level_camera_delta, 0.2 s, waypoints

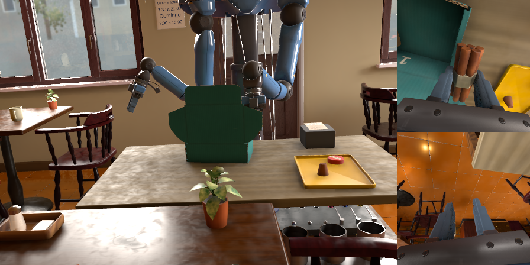R -350 312 1688, -45 88 -13, 28 0 -96, 34. L 192 360 1357, -2 98 -21, 99 -1 -13, 39. Base. Camera 484, -2 26 97, 100 7 0

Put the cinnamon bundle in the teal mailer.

R500500500 L445506513504509500498 B500500500
